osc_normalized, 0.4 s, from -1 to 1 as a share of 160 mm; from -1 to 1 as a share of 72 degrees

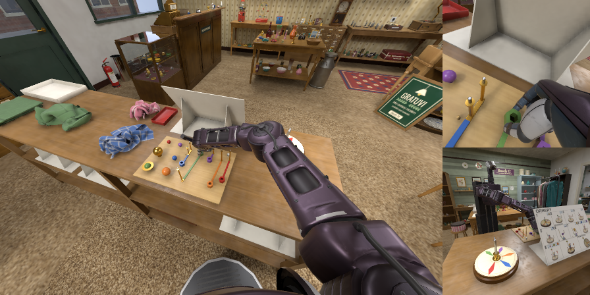R 632 1 26, 4 32 -95, 82 -55 -15, 10, tips 12 24 104, 13 55 105, 6 37 55, -8 34 50, -18 33 45. Base. Head -10 47. Camera 130 -15 590, 67 -12 -73, -17 -98 0

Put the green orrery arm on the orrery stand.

[0.001, -0.010, 0.282, 0.000, 0.000, 0.000, 1.00, -0.013, -0.080, 0.047, -0.018, 0.081, 0.054, 0.000, 0.006, -0.014, 0.001, 0.005, -0.014, -0.002, 0.004, -0.006, 0.000, 0.000, 0.000, 0.000, 0.000]
